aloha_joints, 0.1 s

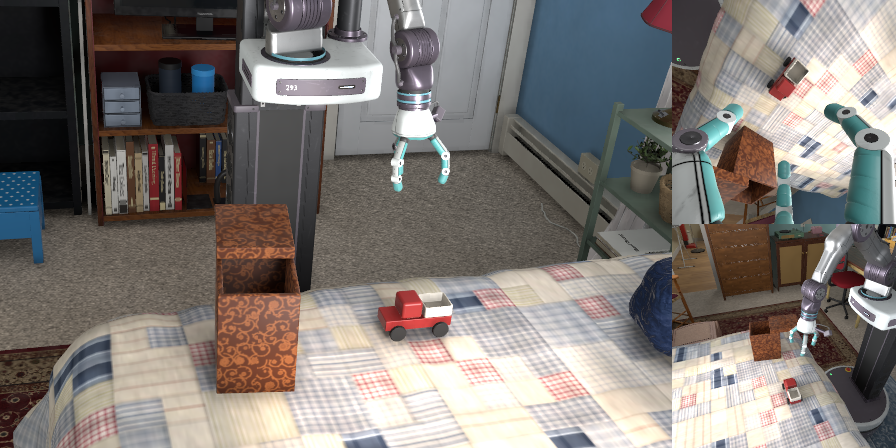R joints -18 42 104 23 9, 468 133 295, 15 5 -99, 97 16 16, 88, tips 0 -51 123, 44 25 123, -44 25 123. Torso joints 707. Camera 1801 -420 951, -84 26 -47, 26 96 7
[-0.322, 0.739, 1.818, 0.405, 0.154, 0.73, 0.000, -0.051, 0.123, 0.044, 0.025, 0.123, -0.044, 0.025, 0.123, 0.707]

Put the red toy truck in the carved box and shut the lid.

[-0.389, 0.871, 1.602, 0.475, 0.035, 0.73, 0.000, -0.051, 0.123, 0.044, 0.025, 0.123, -0.044, 0.025, 0.123, 0.707]
